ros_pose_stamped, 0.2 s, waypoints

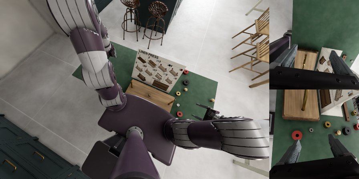R 290 -347 165, 29 57 -77, 91 8 40, 79. L 306 383 310, 0 0 -100, 100 1 0, 92. Base. Camera -9 25 856, 32 16 -93, 45 -89 0
right_pose: {position: {x: 0.2900, y: -0.3472, z: 0.1645}, orientation: {x: -0.590, y: -0.733, z: -0.331, w: 0.070}}
right_gripper: {position: 0.0791}
left_pose: {position: {x: 0.3055, y: 0.3830, z: 0.3096}, orientation: {x: 0.702, y: 0.712, z: 0.002, w: 0.001}}
left_gripper: {position: 0.0919}
base: {forward: 0.0000, left: 0.0000, turn_left: 0.000}

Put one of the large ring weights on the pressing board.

right_pose: {position: {x: 0.2824, y: -0.3612, z: 0.1565}, orientation: {x: -0.652, y: -0.675, z: -0.340, w: 0.068}}
left_pose: {position: {x: 0.3058, y: 0.3834, z: 0.3094}, orientation: {x: 0.702, y: 0.712, z: 0.002, w: 0.002}}
base: {forward: -0.0001, left: 0.0000, turn_left: 0.000}
